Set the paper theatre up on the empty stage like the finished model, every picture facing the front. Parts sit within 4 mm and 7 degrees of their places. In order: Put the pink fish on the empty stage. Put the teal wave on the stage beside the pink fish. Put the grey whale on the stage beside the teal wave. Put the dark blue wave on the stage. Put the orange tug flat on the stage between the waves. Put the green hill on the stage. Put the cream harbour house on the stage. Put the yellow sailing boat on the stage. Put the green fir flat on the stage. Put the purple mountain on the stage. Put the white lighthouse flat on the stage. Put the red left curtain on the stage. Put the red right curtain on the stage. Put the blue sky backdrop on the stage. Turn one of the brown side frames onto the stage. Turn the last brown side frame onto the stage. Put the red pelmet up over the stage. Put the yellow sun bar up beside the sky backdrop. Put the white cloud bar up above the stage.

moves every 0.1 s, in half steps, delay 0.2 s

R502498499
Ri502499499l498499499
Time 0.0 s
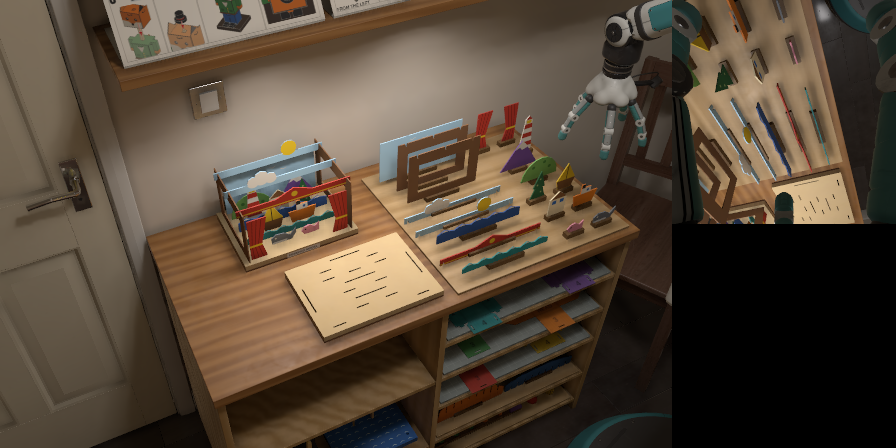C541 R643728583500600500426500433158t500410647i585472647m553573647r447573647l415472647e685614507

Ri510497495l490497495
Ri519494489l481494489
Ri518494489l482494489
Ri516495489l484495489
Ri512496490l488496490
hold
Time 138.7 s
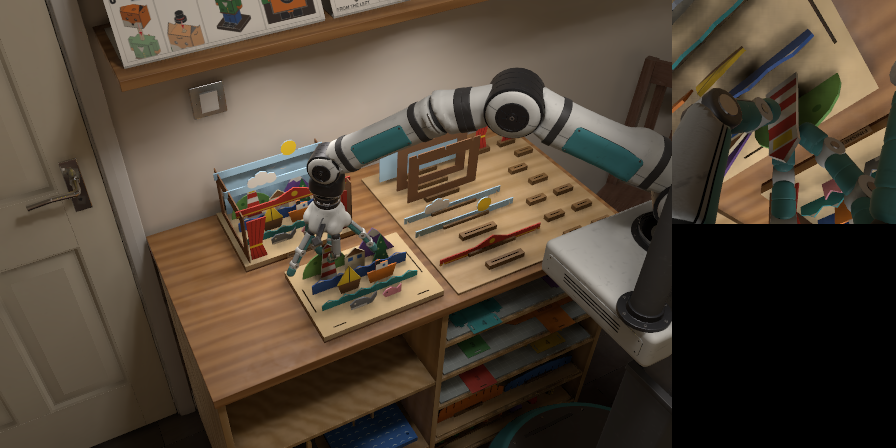C541 R485778540496600499459500591020t500482647i604466637m511514646r489515646l395466636e574667517

R502470499i505498496
R504450499
R507434502
R514430515
R527434538
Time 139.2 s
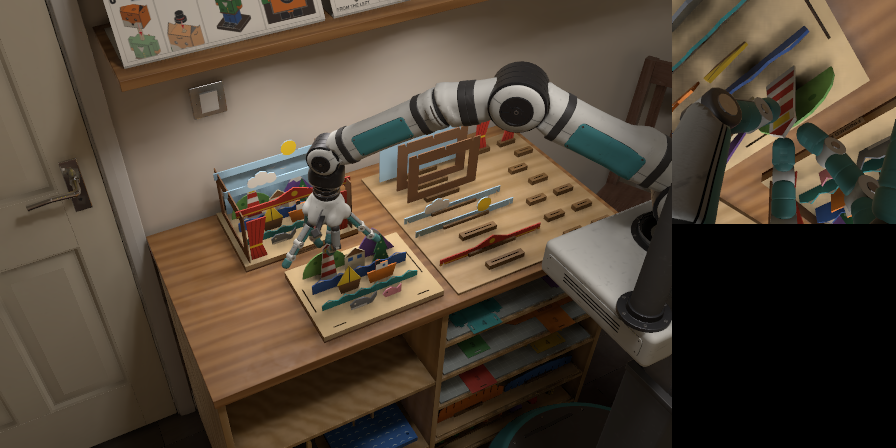C541 R485771540496600499459500591020t500482647i613463629m511514647r489514647l391464633e576664516

R543442563
R557452584
R564462596
R568472601
R570482603
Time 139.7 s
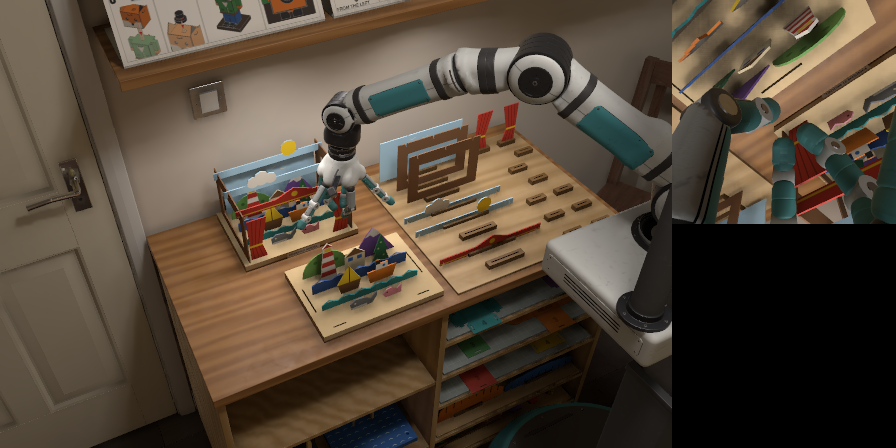C541 R496755557496600499459500591020t500482647i613463629m511514647r489514647l391464633e584653521

R570492603
R570502603501500498500
R572508600501498498500
R574510600501498498500
R574508600501498498500
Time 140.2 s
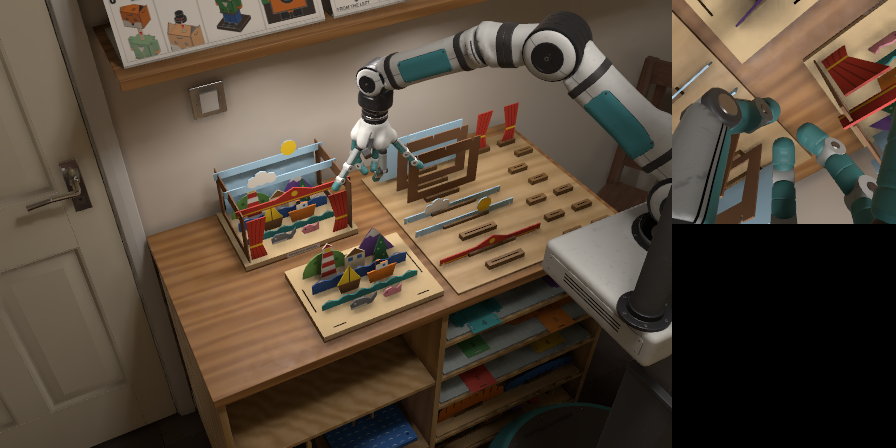C541 R515753585497600499459500591020t500482647i613463629m511514647r489514647l391464633e594649533

R572504600501498498500
R570500603
R567500606503500497500
R565498606
R565500604501498498500
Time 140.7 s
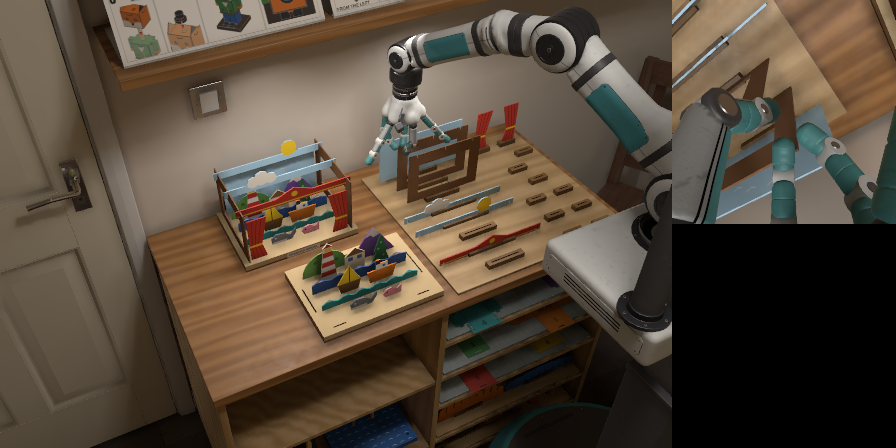C541 R534755614499600499457500590020t500482647i613463629m511514647r489514647l391464633e601652546

R569502603
R576504599
R582506593
R588508585
R595512579
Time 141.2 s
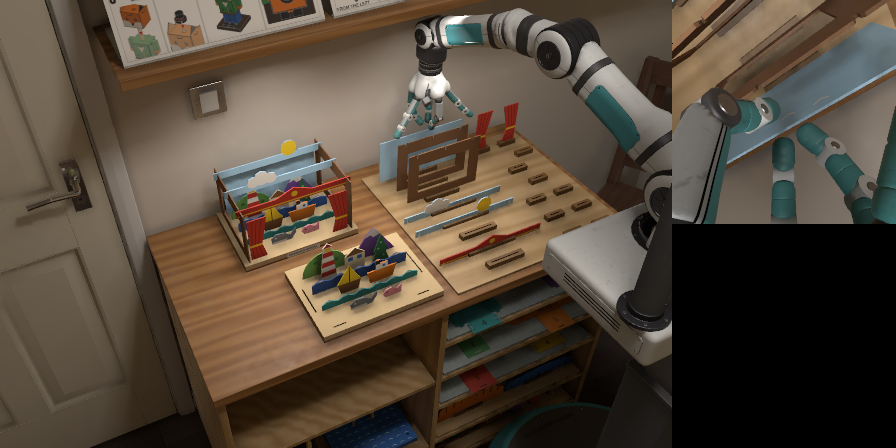C541 R554756643500600499456501590020t500482647i613463629m511514647r489514647l391464633e607664560

R601516571
R605520562
R600520553
R589518542
R573516531
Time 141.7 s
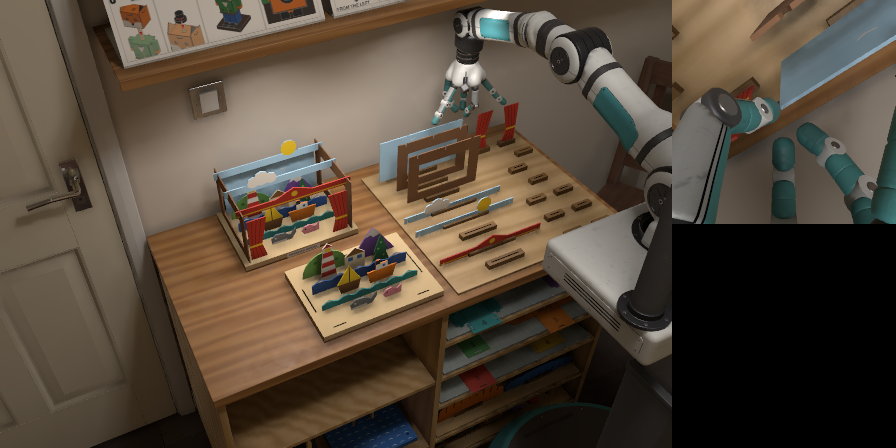C541 R580761663500600499456500590020t500482647i613463629m511514647r489514647l391464633e618674571

R552514521
R532510510
R513504503
R504498499
hold
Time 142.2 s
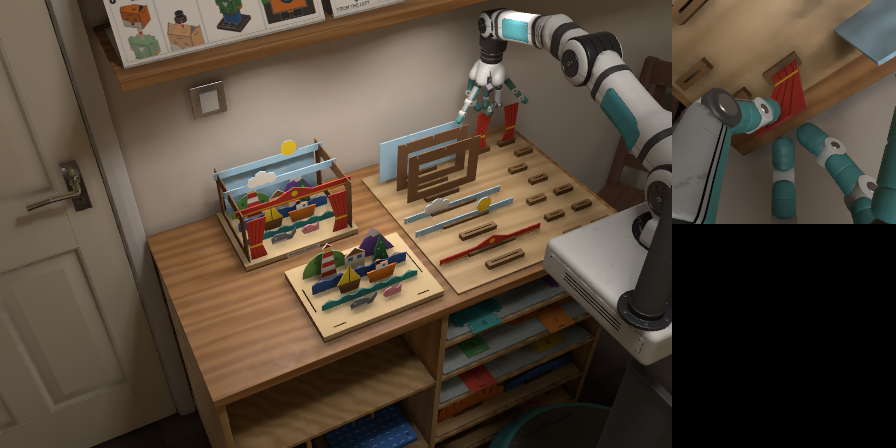C541 R595765670500600500456500590020t500482647i613463629m511514647r489514647l391464633e626679576

hold
hold
hold
R499498498
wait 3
R501518496t500503500m497497500r502498500l496499496
R501538496t500505500m496495500r503496500
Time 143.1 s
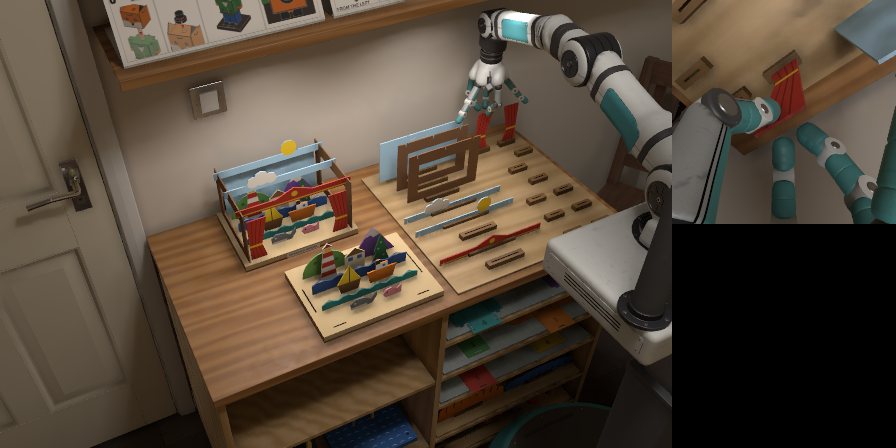C541 R595765670500600500456500590020t500482647i613463629m511514647r489514647l391464633e626679576

R501544498t500505500r503496500
R502538499t500505500m496495499r503496500
R503524497t500505500m496495499r503496500
R503510497t500505500m496495500r503496500
Rt500505500m496495502r504495500
